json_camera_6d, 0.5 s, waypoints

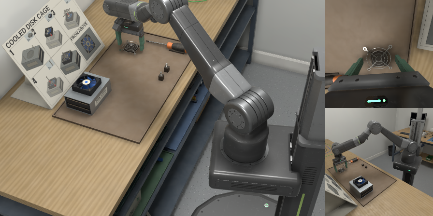R -134 -269 2107, 4 71 70, -91 -26 31, 95. Base. Camera 1317, -3 -71 -70
{"arm": {"position": [-0.134, -0.269, 2.107], "rotation": [-0.403, 0.653, -0.641, -0.914, -0.261, 0.310], "gripper": 0.095}, "base": [0.000, 0.000, 0.000]}

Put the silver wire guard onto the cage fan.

{"arm": {"position": [-0.134, -0.267, 2.109], "rotation": [-0.397, 0.655, -0.643, -0.917, -0.256, 0.305], "gripper": 0.069}, "base": [0.000, 0.000, 0.000]}
